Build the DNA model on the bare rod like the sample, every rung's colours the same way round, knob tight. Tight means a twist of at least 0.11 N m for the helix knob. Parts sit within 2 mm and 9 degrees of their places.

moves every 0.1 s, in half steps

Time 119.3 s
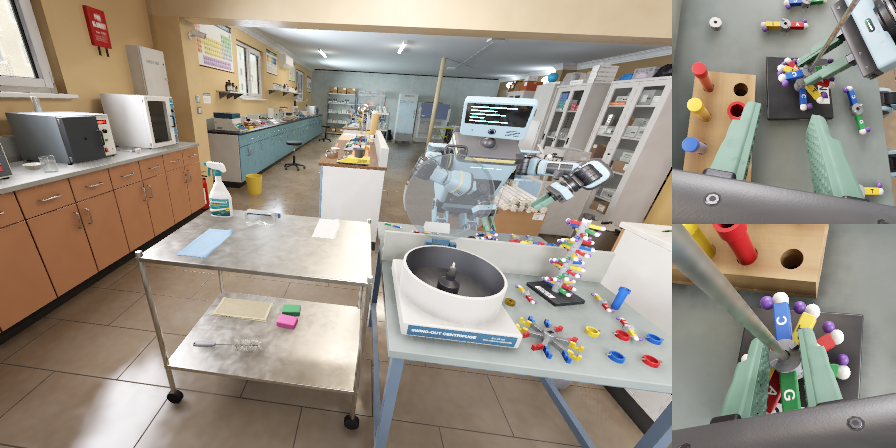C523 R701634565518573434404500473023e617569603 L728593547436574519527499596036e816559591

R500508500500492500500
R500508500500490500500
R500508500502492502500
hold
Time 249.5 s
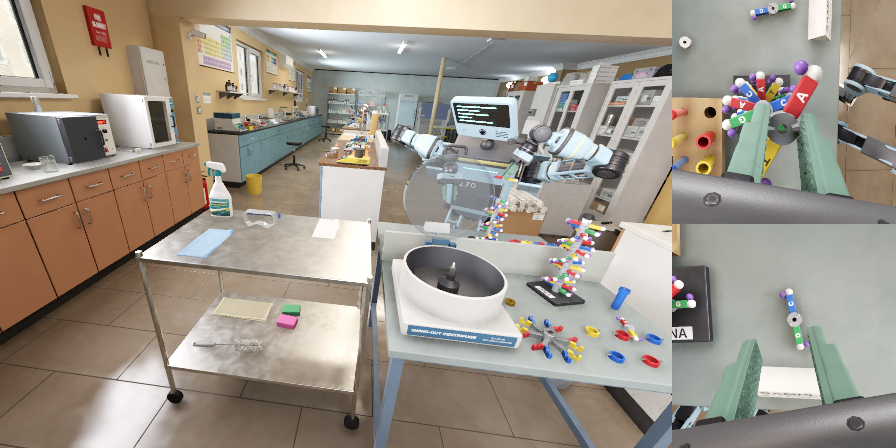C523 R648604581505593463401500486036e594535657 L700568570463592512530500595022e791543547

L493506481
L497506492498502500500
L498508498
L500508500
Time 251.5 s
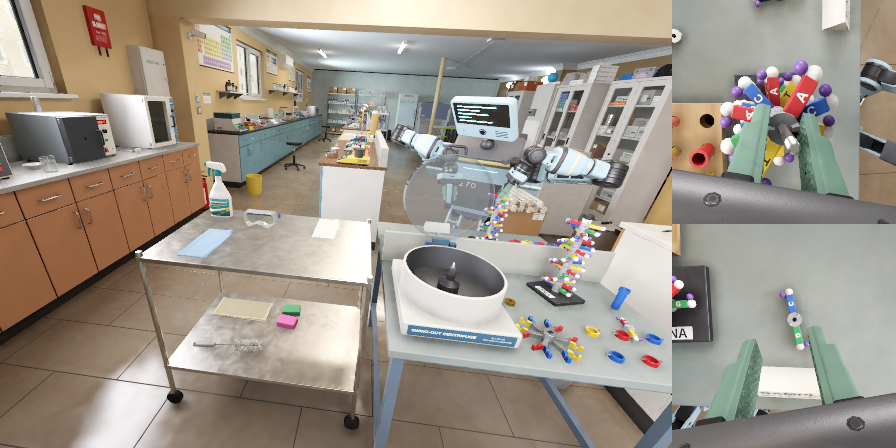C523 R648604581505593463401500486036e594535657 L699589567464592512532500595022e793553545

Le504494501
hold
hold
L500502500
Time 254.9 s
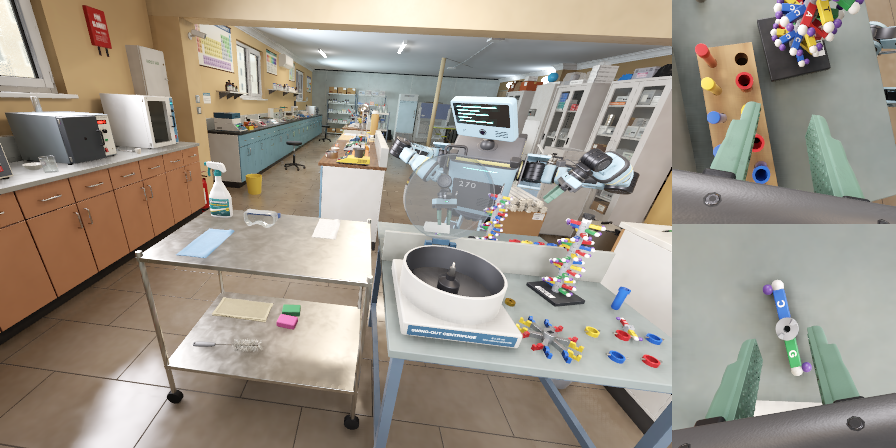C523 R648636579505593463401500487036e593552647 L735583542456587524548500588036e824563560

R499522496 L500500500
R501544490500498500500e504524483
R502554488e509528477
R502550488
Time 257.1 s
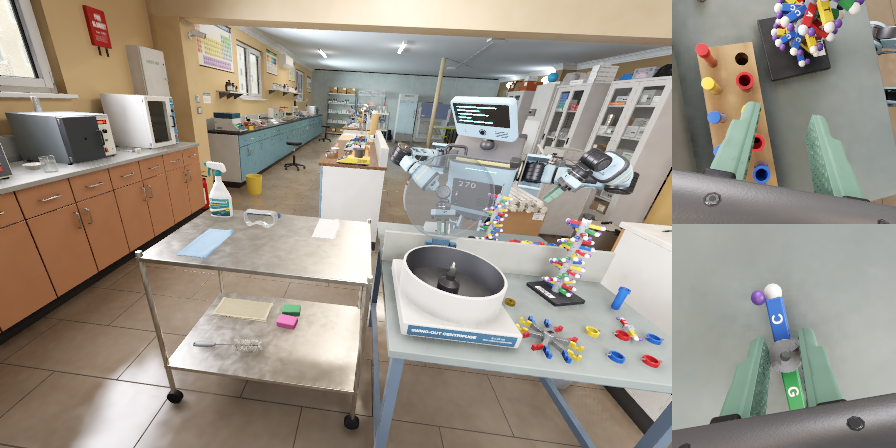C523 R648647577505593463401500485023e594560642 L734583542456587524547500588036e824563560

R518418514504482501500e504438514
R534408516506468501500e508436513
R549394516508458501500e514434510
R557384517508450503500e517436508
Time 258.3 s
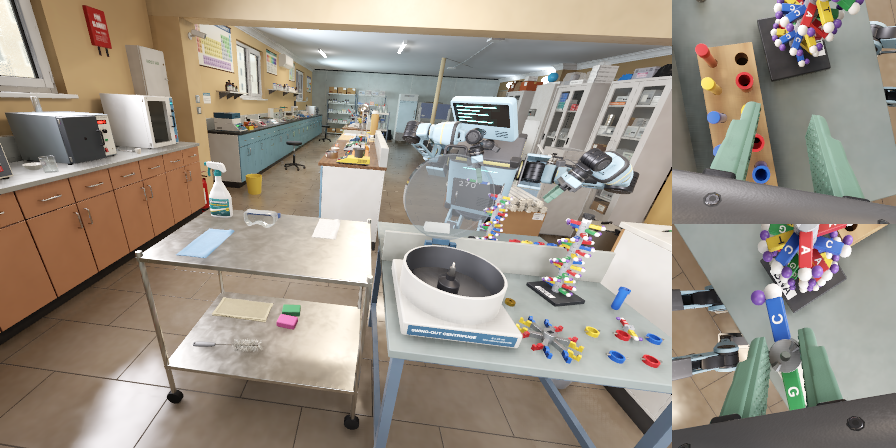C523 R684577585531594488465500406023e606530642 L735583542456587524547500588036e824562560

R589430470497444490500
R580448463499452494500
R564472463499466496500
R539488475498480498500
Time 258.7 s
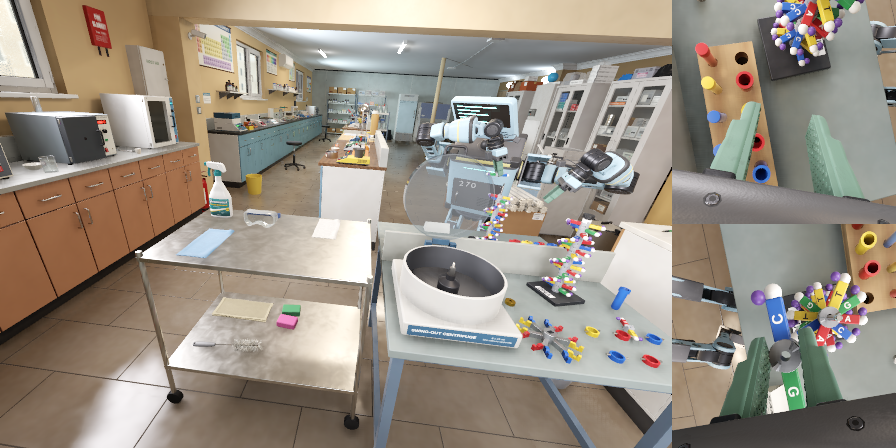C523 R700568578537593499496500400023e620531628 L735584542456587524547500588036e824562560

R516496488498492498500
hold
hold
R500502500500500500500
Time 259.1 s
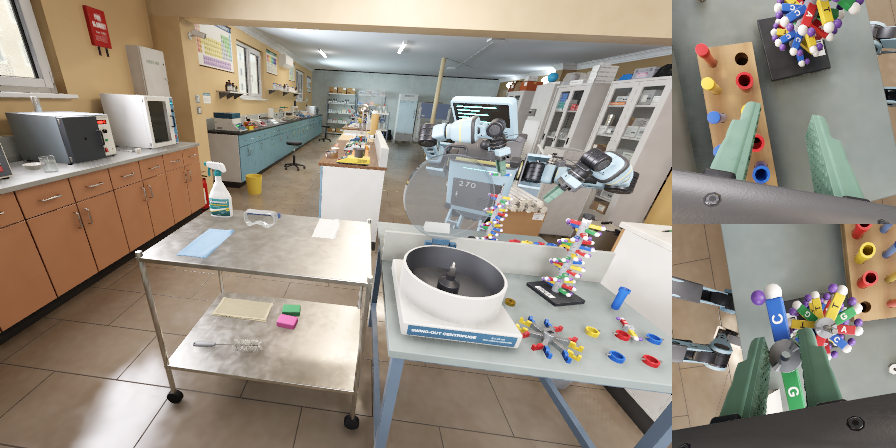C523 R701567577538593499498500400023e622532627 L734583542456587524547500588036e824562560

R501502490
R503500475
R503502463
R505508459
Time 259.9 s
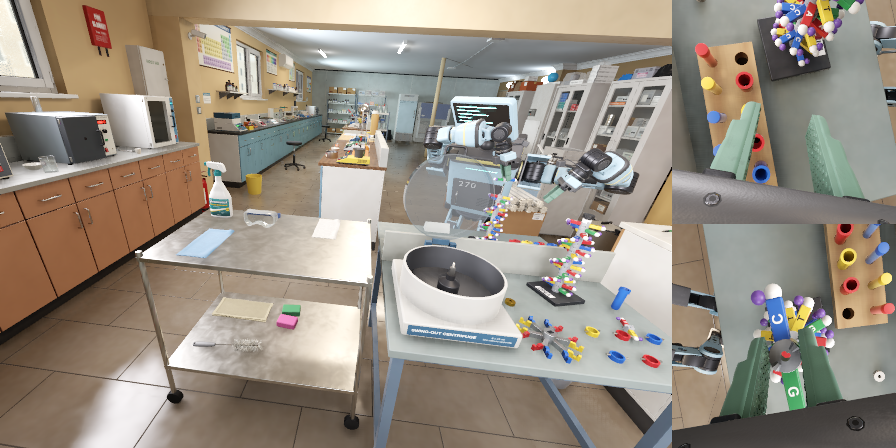C523 R702571566537593499498500400023e628534622 L735583542456587524547500588036e824563560

R500512498
R498512500
R498512500
R500514500
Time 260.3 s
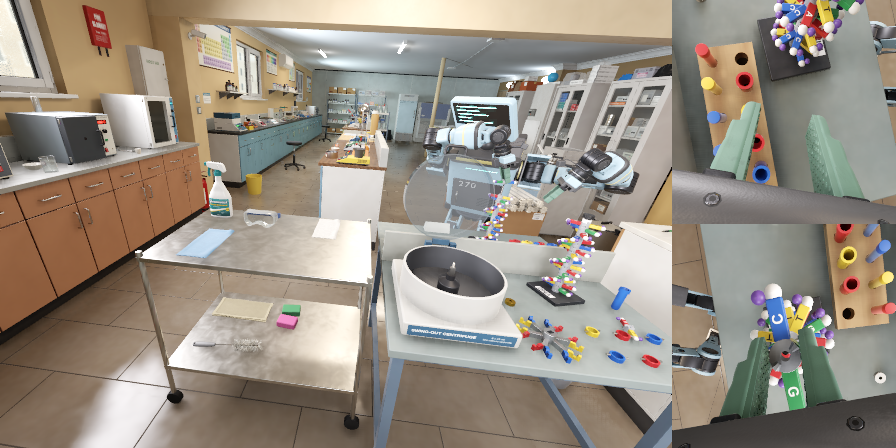C523 R702573566538593499498500400023e627536622 L735583542456587524547500588036e824563560

R500512500
R500508500
hold
hold
hold
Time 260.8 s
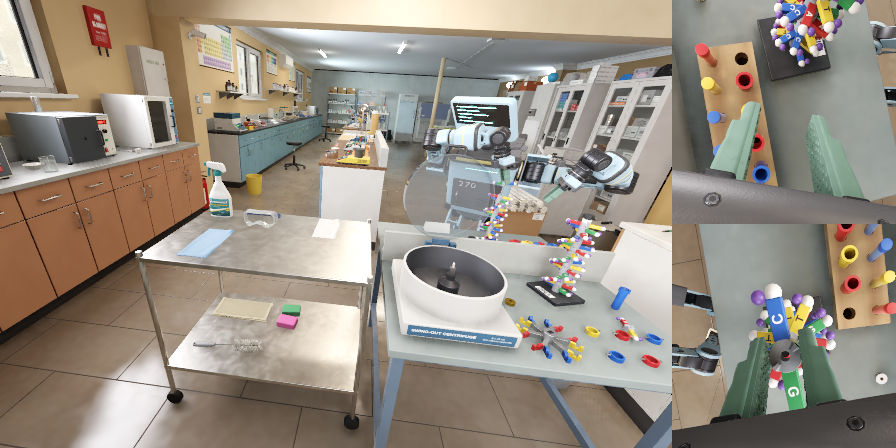C523 R702575566538593499498500400023e627536621 L735583542456587524547500588036e824563560

R500526500
R500550500500502502500
R500556500
R500542498
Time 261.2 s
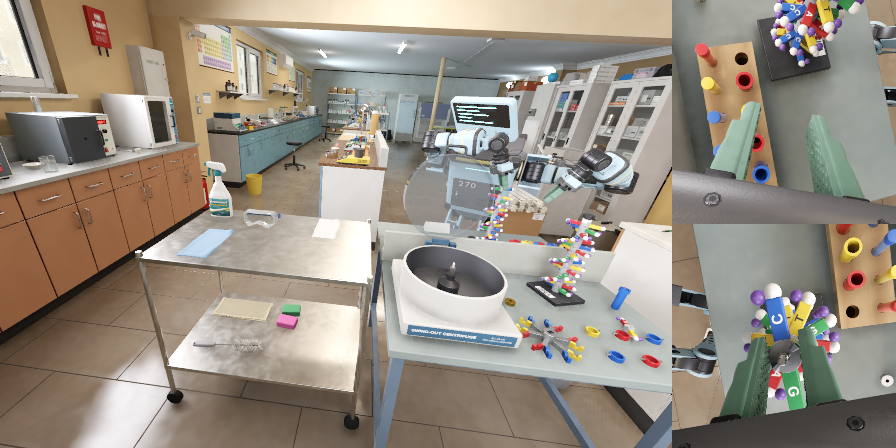C523 R702583566537593499497500400023e626540620 L735583542456587524547500588036e824563560

R498528500
R498516500
R498508500
hold
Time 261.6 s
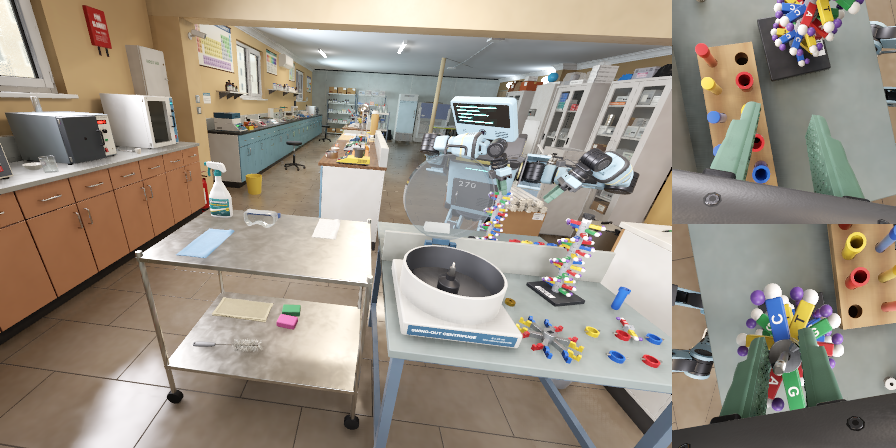C523 R702587567537593499497500400023e625542620 L735583542456587524547500588036e824563560

hold
R500502498502500500513
hold
R500500500
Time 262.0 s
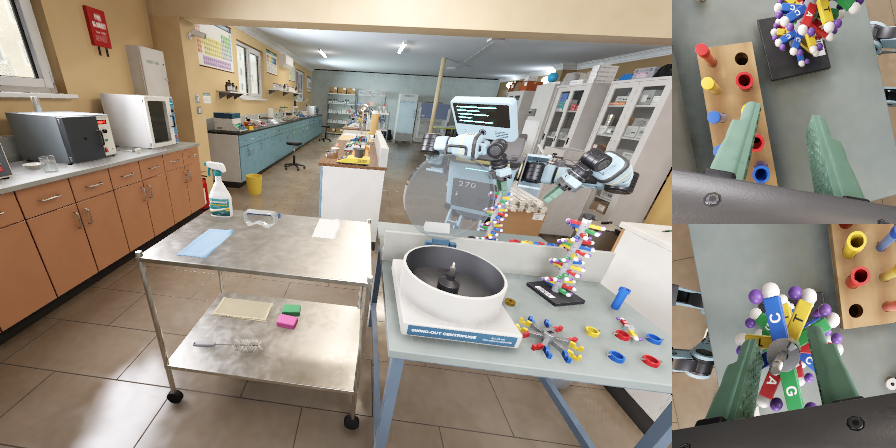C523 R702588566537593500497501400036e625542620 L735583542456587524547500588036e824563560

hold
R494484503
R484458502
R474442503
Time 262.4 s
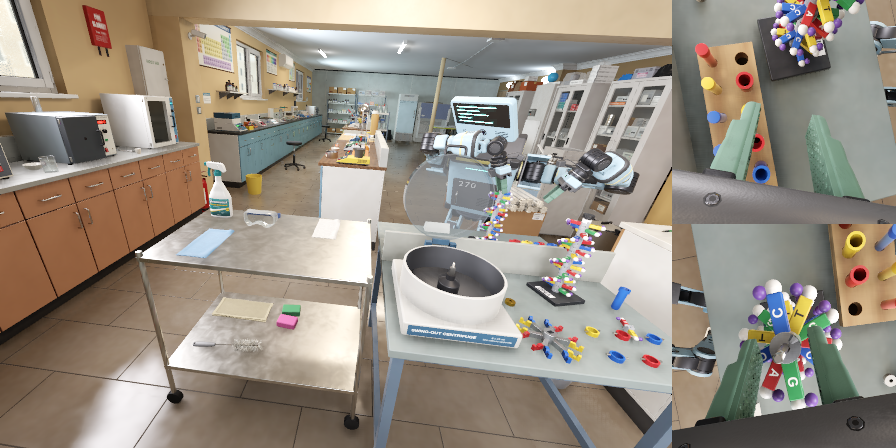C523 R700583567537593500497501400036e625540621 L735583542456587524547500588036e824563560

R469446510500502498500e483472523
R461462525500508498500
R448476547500514500500
R446494560501516506500
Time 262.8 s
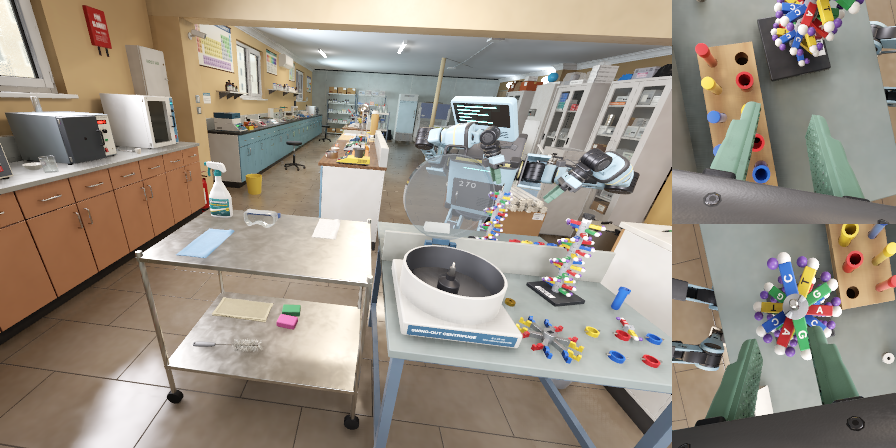C523 R694575570538593498493500400036e617536628 L735583542456587524547500588036e824562560

R450510561502514514500
R460532560504516518500
R464552563504518516500
R470558559503518510500e463496543
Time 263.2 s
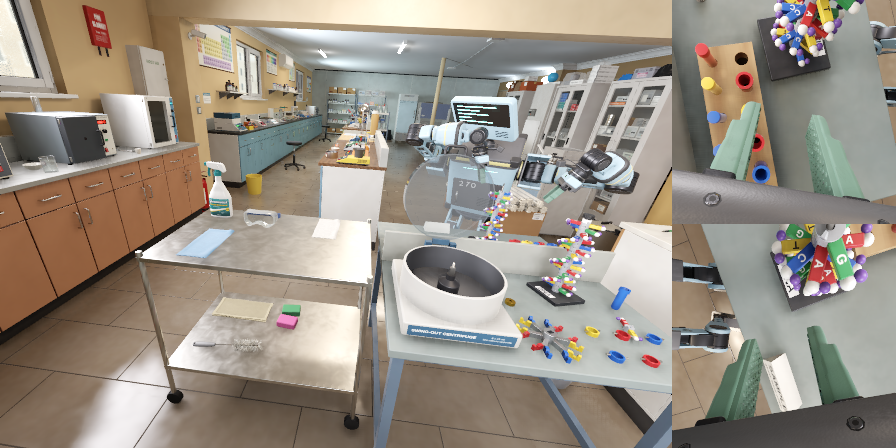C523 R682581585527596494479500402036e608533638 L735583542456587524547500588036e824562560

R474550550503516504500
R482530533500512502500
R492514515
hold
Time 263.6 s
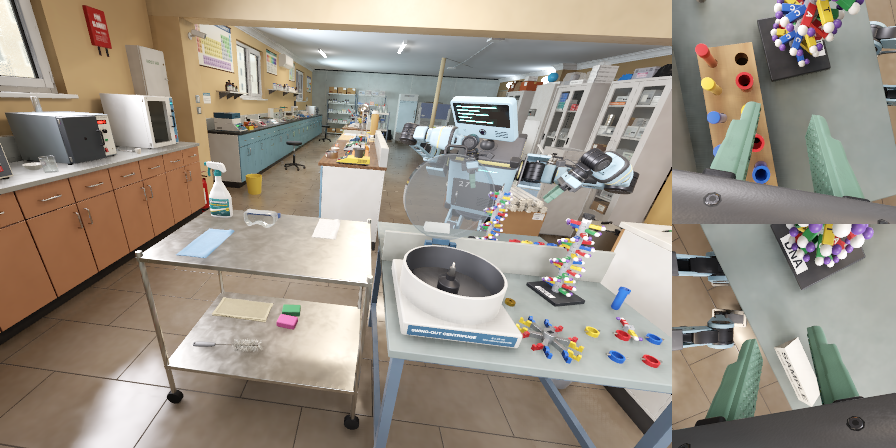C523 R678588593525597492471500404036e603533644 L735583542456587524547500588036e824562560

hold
hold
B504501498
B516505491
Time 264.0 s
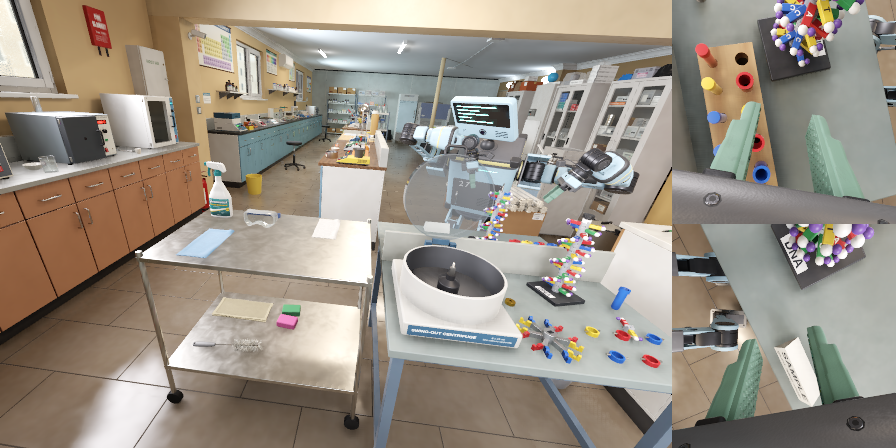C523 R678588593524597492471500404036e602533643 L734583542456587524548500588036e823562559

B531511482
B542515475
B546516473
B542514475
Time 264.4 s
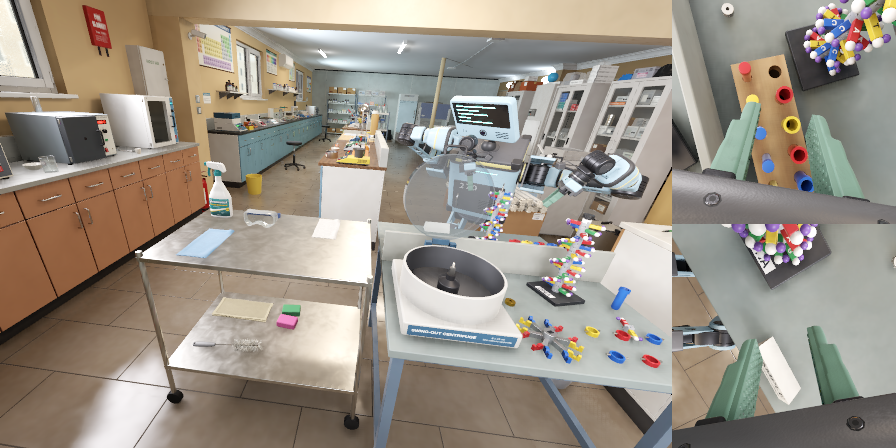C523 R671588581524597491466500406036e597533635 L724584527458587526552500585036e812562537

B530510482
B514504492
hold
hold
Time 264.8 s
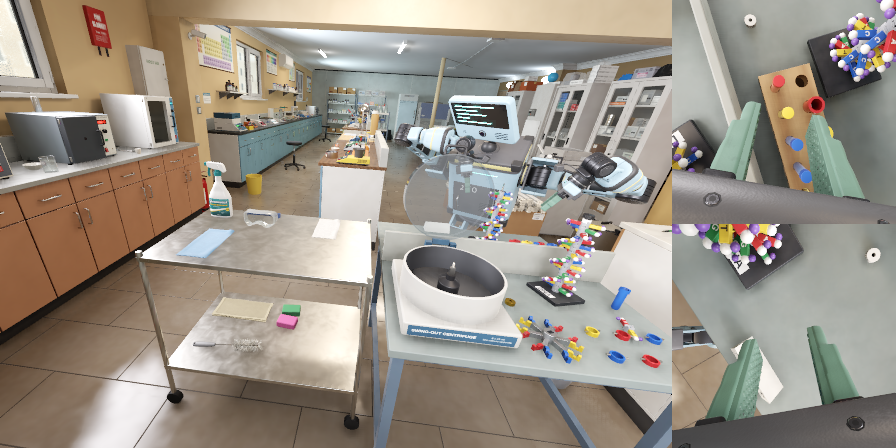C523 R664588572524597491462500408036e594533631 L715584516459587528556499583036e805562525

hold
hold
hold
hold
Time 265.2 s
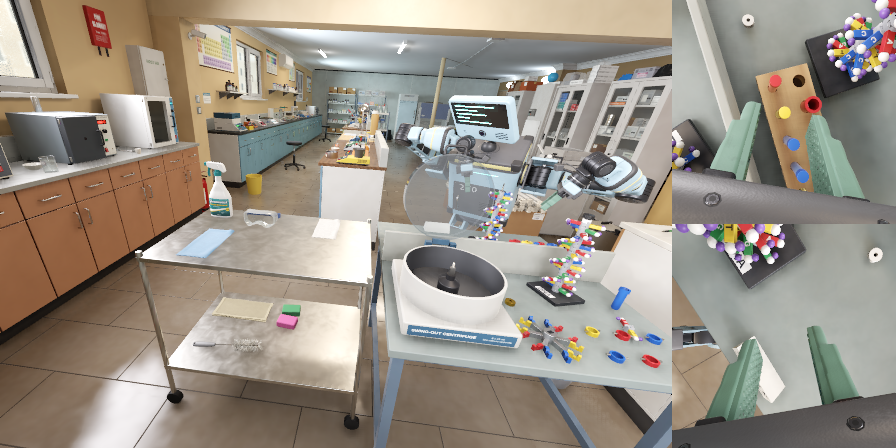C523 R664588573524597490462500408036e594533631 L715584517459587528556500583036e806562526

hold
L515488474498488498500
L529474444497474496500
L541464418497460492500
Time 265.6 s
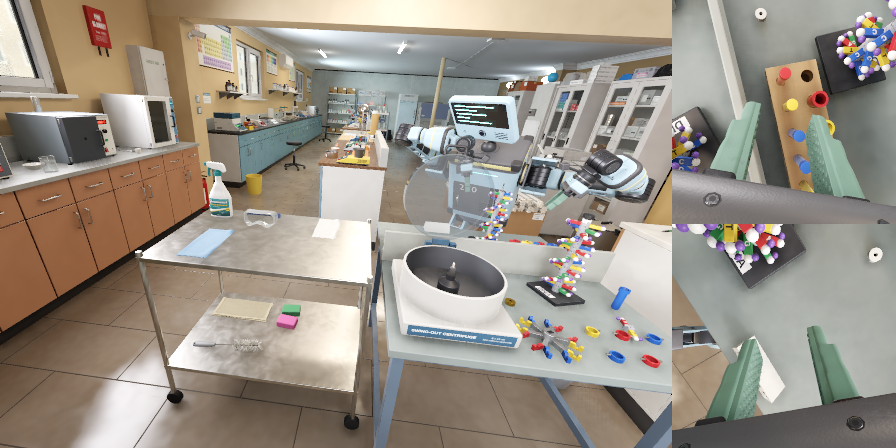C523 R664588573524597490462500408036e594533631 L717582513458587525551500586036e807562527

L550462406497454492500
L556468395497450492500
L560480389497448492500
L557498387497446494500
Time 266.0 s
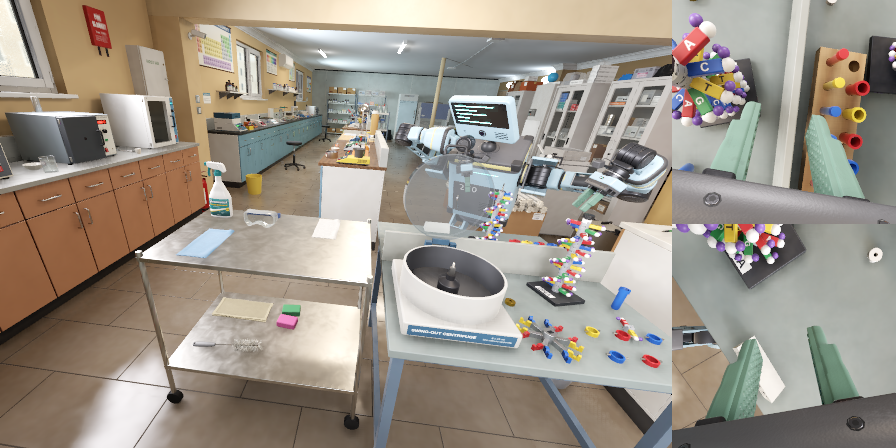C523 R664588573524597490462500408036e594533631 L730574490457590506514500599036e807561527

L556516390499446494500
L556534390499444496500e503498504
L550546392497444496500
L545556397498442498500
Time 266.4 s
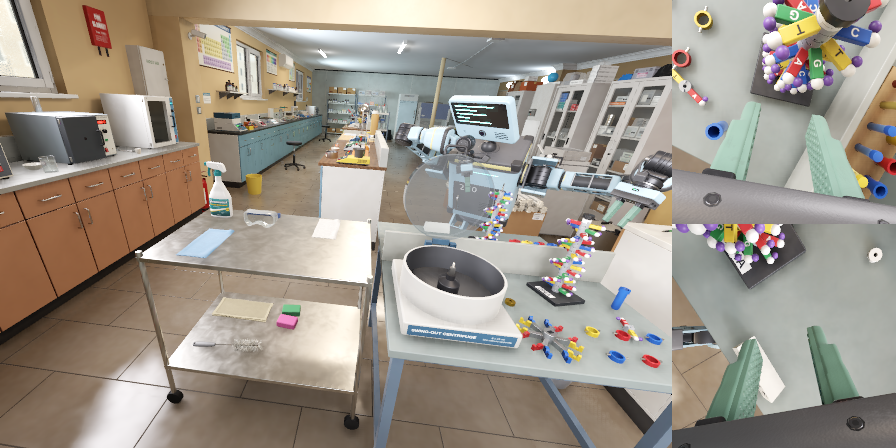C523 R664588573524597490462500408036e594533631 L742580467460591489473500596036e808561527

L537570400500438498500
L528580407500438498500
L521586414499438496500
L512590426499438496500
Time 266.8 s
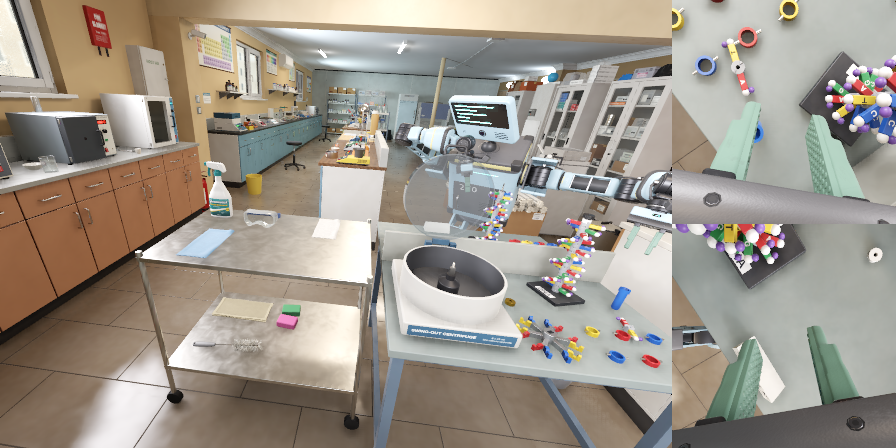C523 R664588573524597490462500408036e594533631 L749595447470592474434499575036e804564525

L503594433500438498500
L498600440500438498500
L493604446500440498500
L490604455500448498500
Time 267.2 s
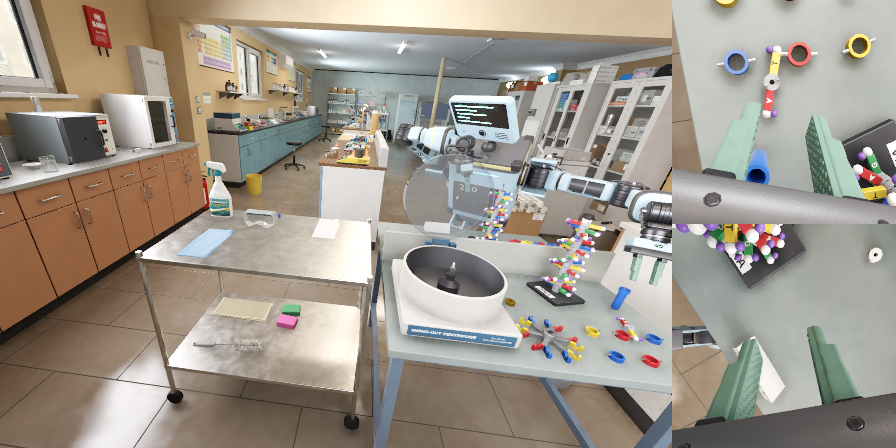C523 R664588573524597490462500408036e594533631 L749613435483592466410500543036e796568519

L489600463500458498500e446520477
L491582477500472500500
L494560487500484500500
L497534494
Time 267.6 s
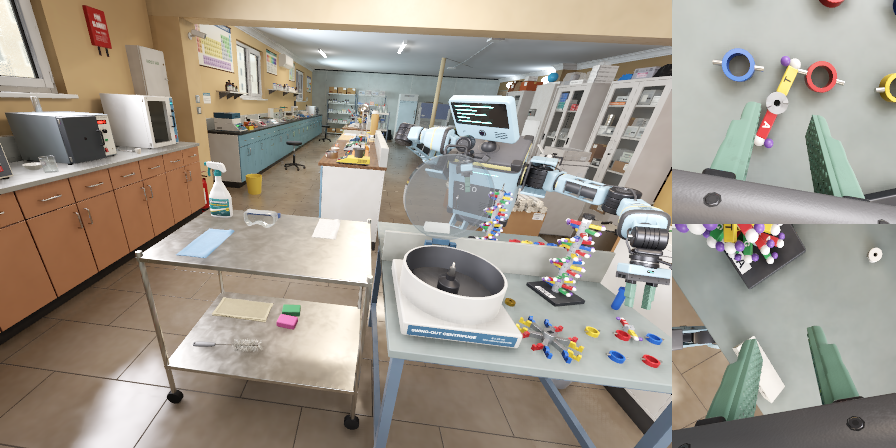C523 R664588573524597490462500408036e594533631 L748633428494593463401500516036e787573516

L498512498
L500500500498500500500
hold
hold
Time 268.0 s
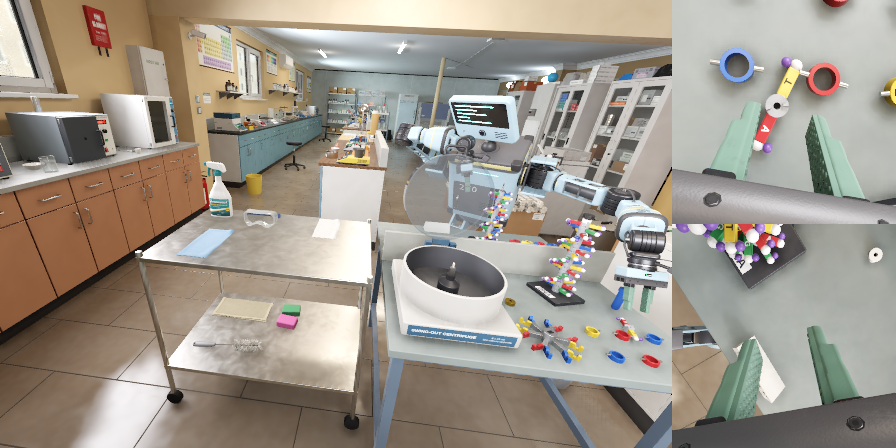C523 R664588573524597490462500408036e594533631 L747635428494593463401500516036e787573516

L501520496
L501540490
L500550488
L501546490
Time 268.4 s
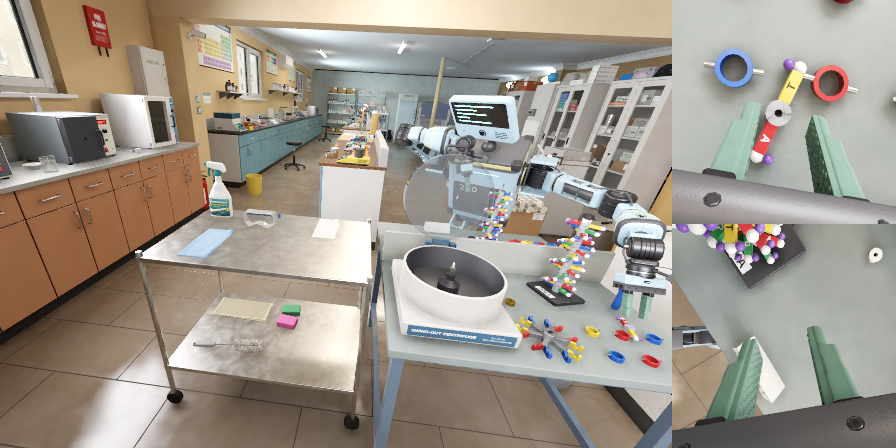C523 R664588573524597490462500408036e594533631 L747642426494593463401500516036e783576515

L501542492
L499534494
L499526494
L499518496
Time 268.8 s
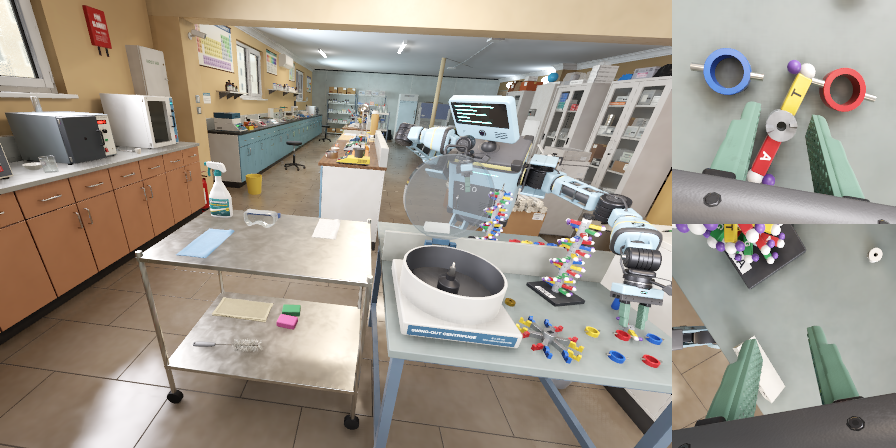C523 R664588573524597490462500408036e594533631 L747649425494593463401500516036e780580514

L500512498
hold
L500502500
hold
hold
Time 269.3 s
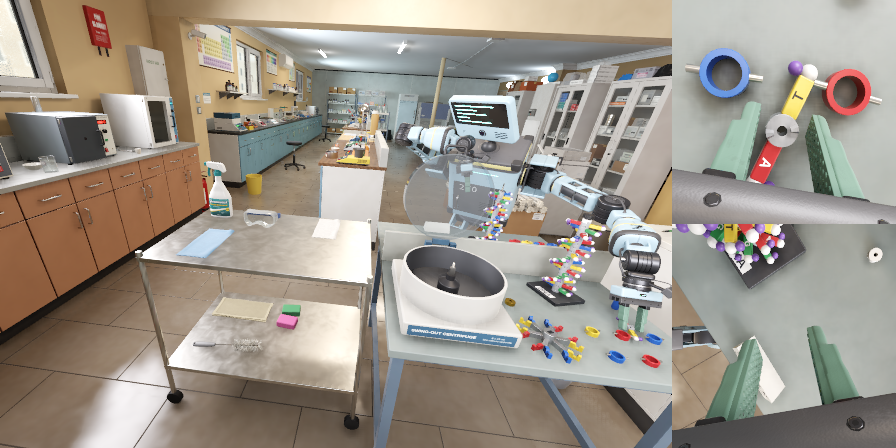C523 R664588573524597490462500408036e594533631 L747651424494593463401500516036e779581514

L500500500500500500464
hold
hold
hold
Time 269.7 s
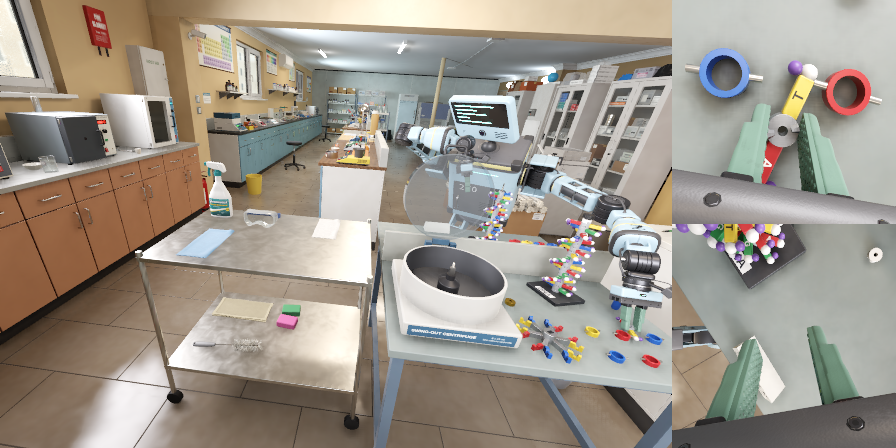C523 R664588573524597490462500408036e594533631 L747651424494593463401500516022e779581514

R483508496500496500500 L501484504
R452520488500492500500 L501454508
R418534479500488500500 L500418514500502500500
R396544474500482500500 L498392518500504500500
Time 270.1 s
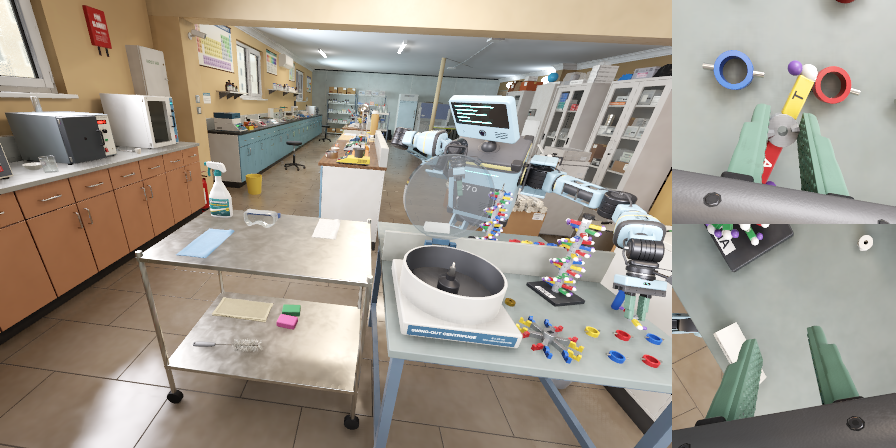C523 R652593570524597492468500405036e590539634 L748639427494592462401500517022e784577515

R387548471500480500500 L499380520496506501500
R383550467500478500500e474548520 L495374521494508503500
R383550469498478500500e482542513 L489374524492510503500e536458513
R381552470498480500500e487540506 L485374524492512503500e528460514
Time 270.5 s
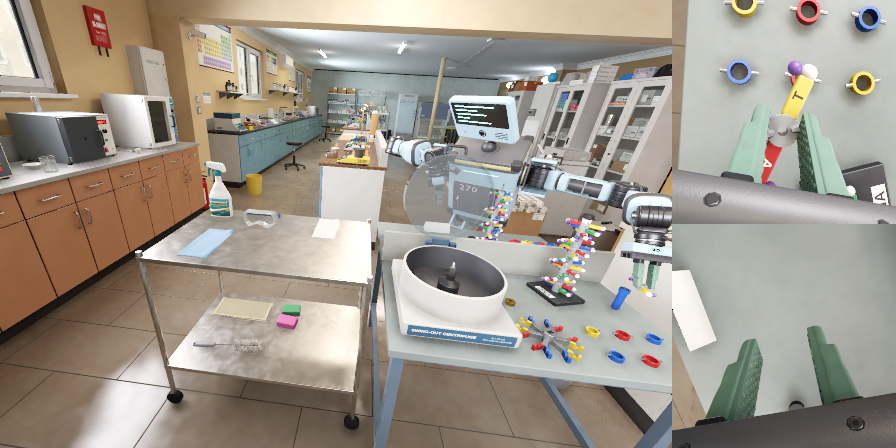C523 R627604563526596496484500401036e584550637 L746611432490590458403500523022e793567518

R385550469498480502500 L479374525490516503500e522464513
R391546470500480502500 L473378528490520503500
R408538474500484500500 L466380533490522503500
R427532482498488500500 L459386540490524503500
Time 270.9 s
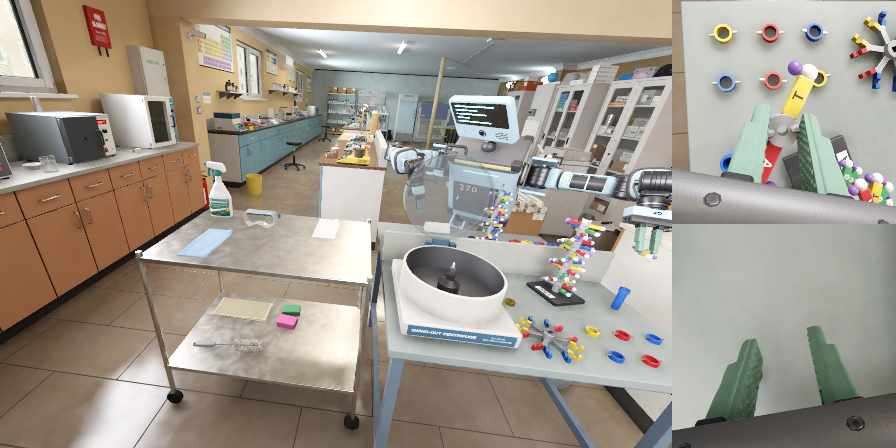C523 R605613557527596500497501400036e583557635 L740585438481587453407500537022e797561521

R454520488498492502500 L450394551492526503500
R481508493 L440404563496530503500
L429420572502532500500
L420438579506532497500e473468494
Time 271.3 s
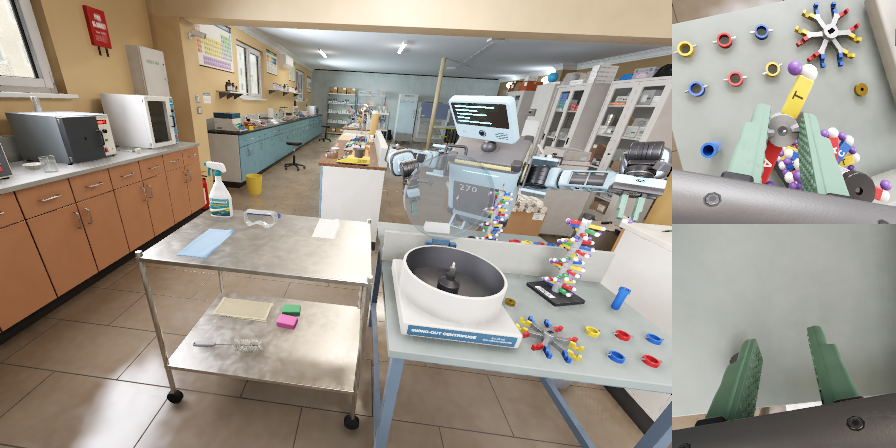C523 R601615556526597500499500400036e584559634 L727566452471586457417500556022e795555520

L413456588507532495500e469470492
L410472595509532493500e462472491
L410488595511532492500
L408494595509532493500
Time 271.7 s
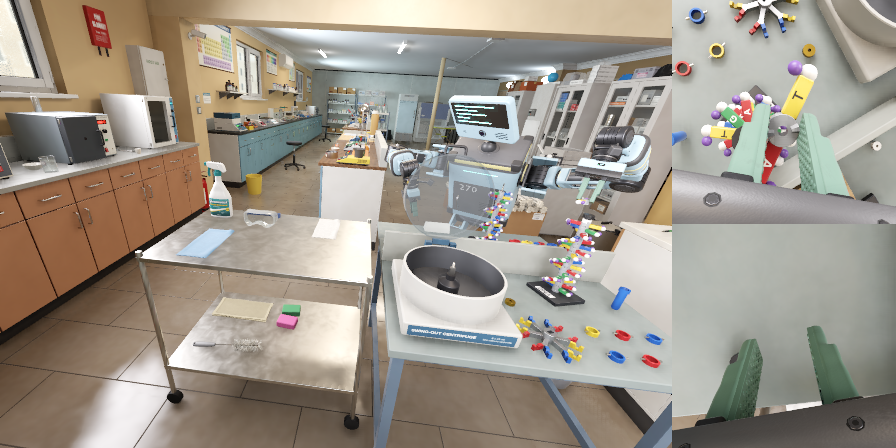C523 R601615556526597500499500400036e584559634 L707561472467589470433500575022e787549518

R500498500 L408502595507532493500
L408508593507534493500
L406512594505536495500e446486491
L405514590502536500500e447486493
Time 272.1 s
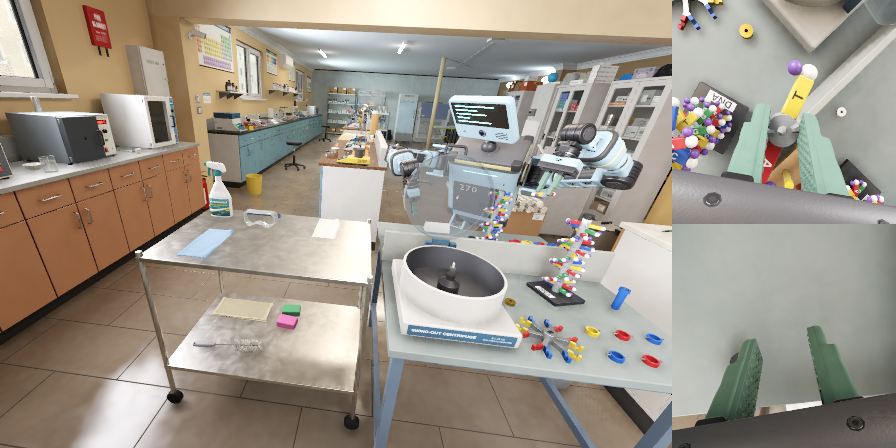C523 R601615556526597500499500400036e584559634 L687562492465592482454500589022e775546516

L405514590499538504500
L403516588497540508500
L403516586497542510500
L408514581500540512500
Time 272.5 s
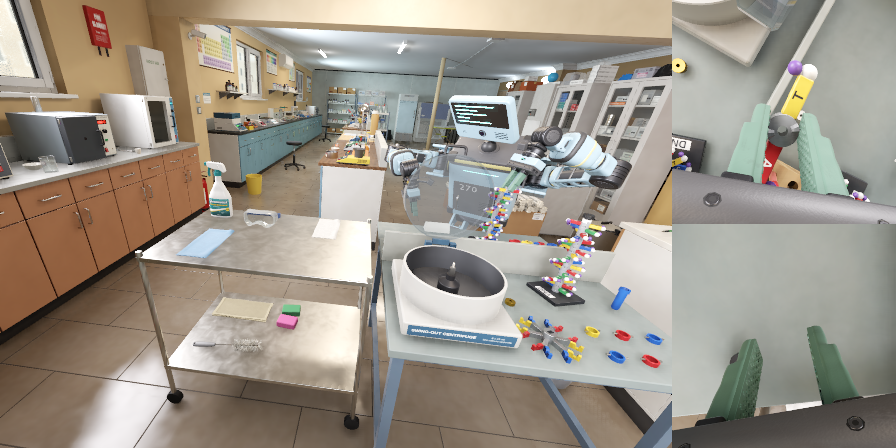C523 R601615556526597500499500400036e584559634 L666566511456590492483500598022e763546514

L423510569500534512500e453504498
L442506550499526510500
L464504533499518506500
L486502514
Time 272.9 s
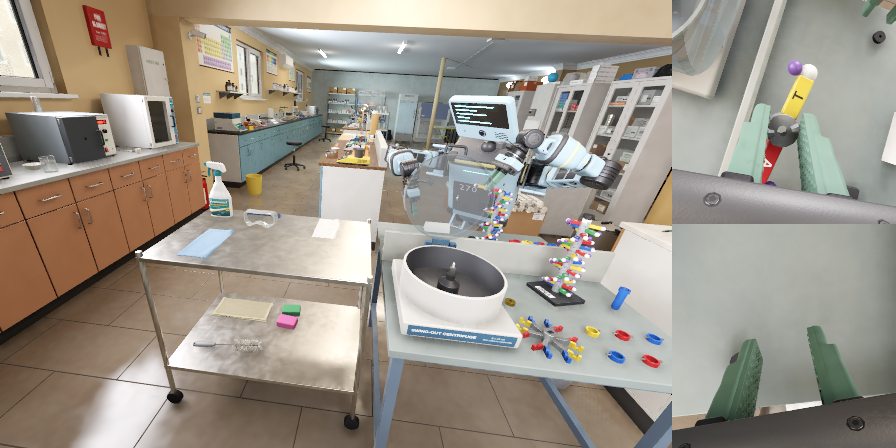C523 R601615556526597500499500400036e584559634 L655567520451587499499500600022e754547514

hold
hold
hold
B499500501
B497498508
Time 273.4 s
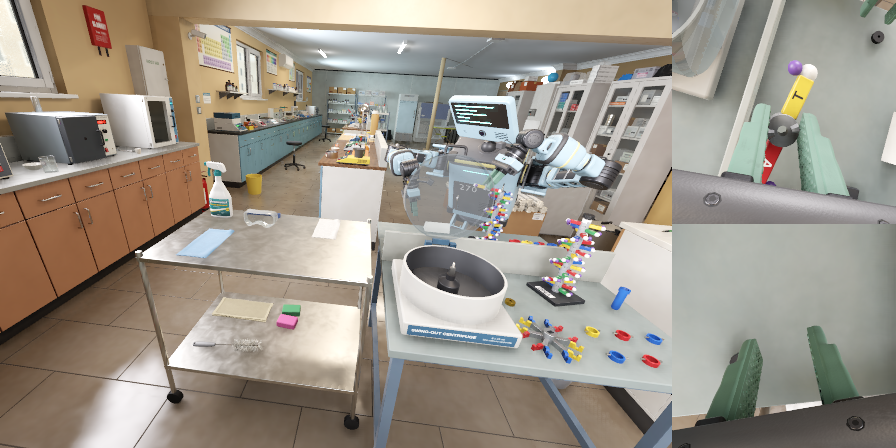C523 R601615556526597500499500400036e584559634 L655567520450587500500500600022e754547514

L500500500 B493494520
B488490535
B484486549
B480482560
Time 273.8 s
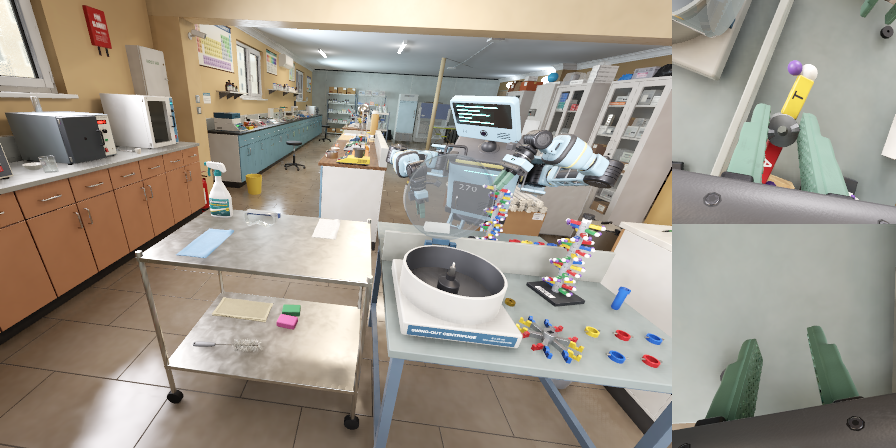C523 R610615551526597503509500400036e585559627 L667567521451587495490500600022e766547524

B478480568
B476479572
B476478573
B476479572
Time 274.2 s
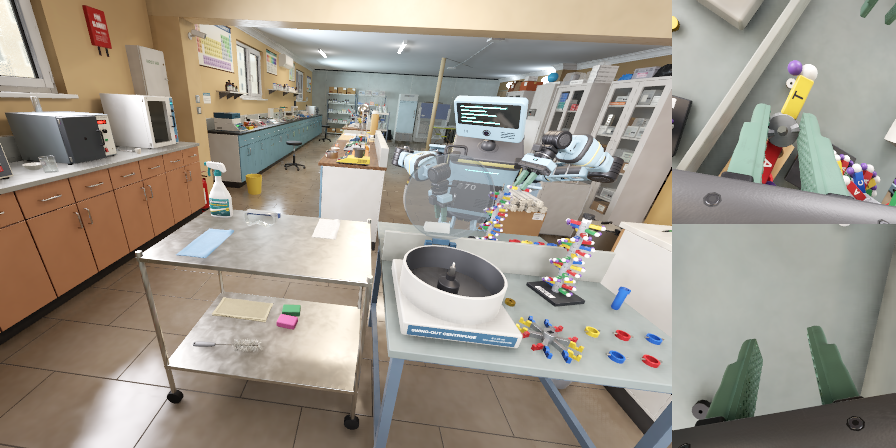C523 R628615544525597507527500404036e591559612 L690567525452587486472500596022e789547550

B478481567
B481483559
B484486549
B488489537
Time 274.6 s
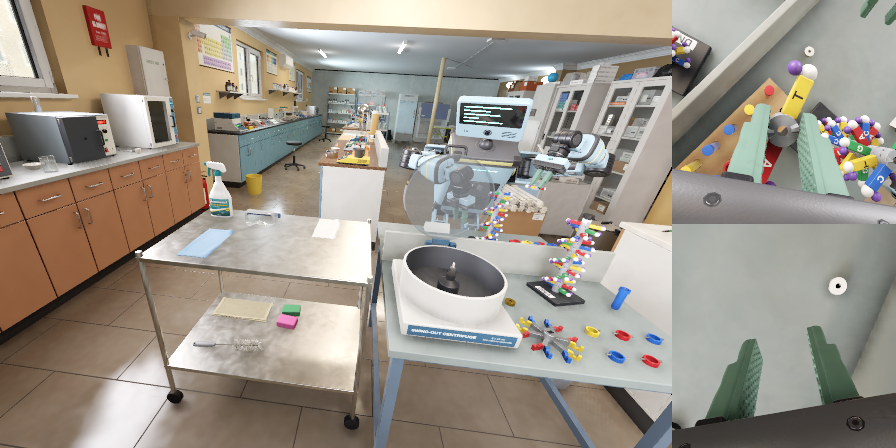C523 R650615541523597512546500411036e598559601 L714567535456587476453500588022e805547575

B493494522
hold
hold
hold
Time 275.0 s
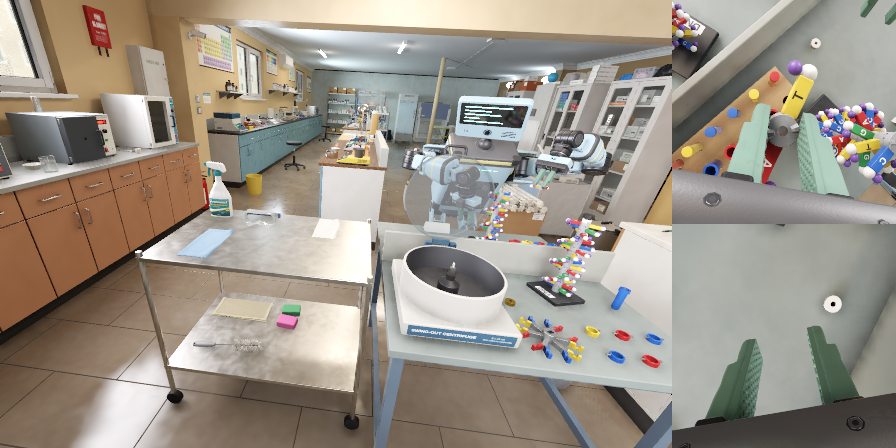C523 R654615541522597513550500413036e600559599 L719567537457587475450500586022e807547581

hold
hold
hold
hold
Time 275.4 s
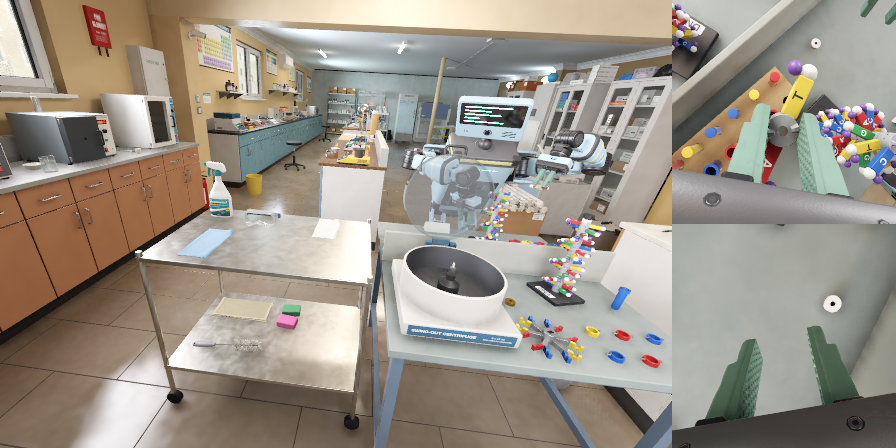C523 R654615540522597513550500413036e600559599 L718567537457587475450500586022e807547580

L487496522502496498500
L470492548502492498500
L454488575501488496500
L445488588503486495500
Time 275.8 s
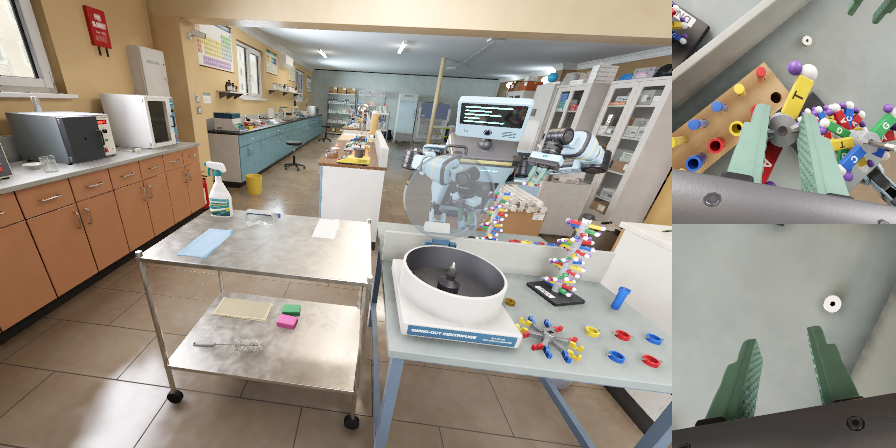C523 R654615540522597513550500413036e600559599 L714566543459587474446500584022e804544580

L438488597505484493500
L437488599507482491500
L442492591509480491500e430444503
L448498580509478491500e430448507
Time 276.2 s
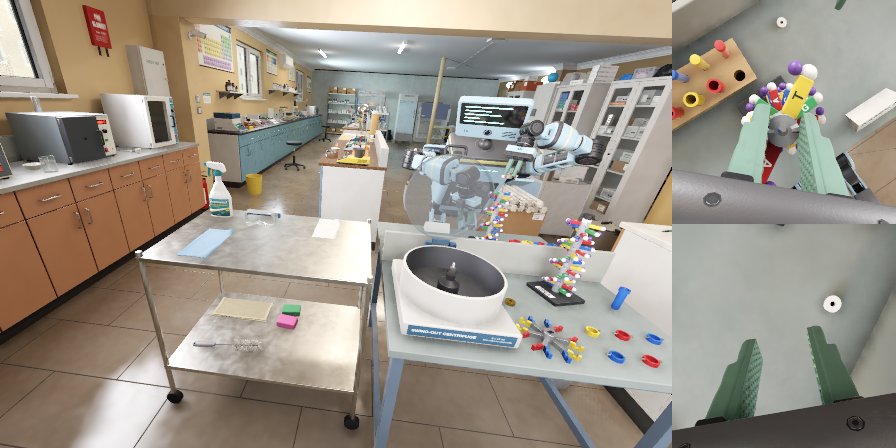C523 R654615540522597513550500413036e600559599 L701564564467590472436501577022e791533580

L458508560509480491500
L469518539507482493500
L483526510502488500500
L495530493497496505500
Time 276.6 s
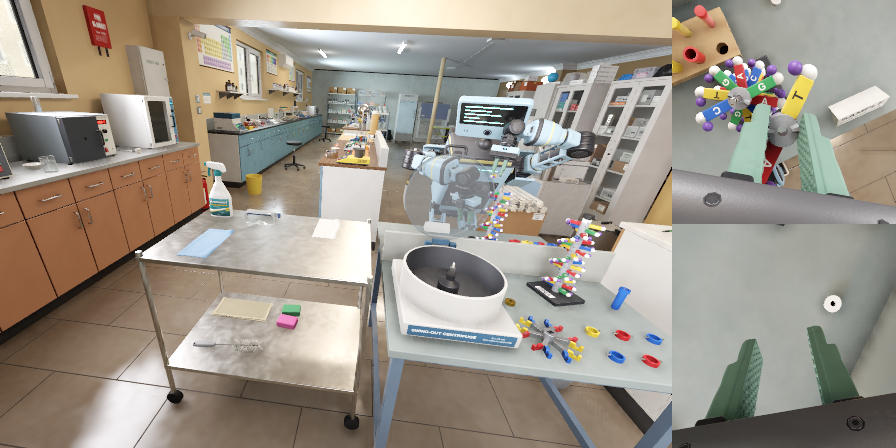C523 R654615540522597513550500413036e600559599 L693566575477593473426501567022e781528580

L501520490
hold
L500500500
hold
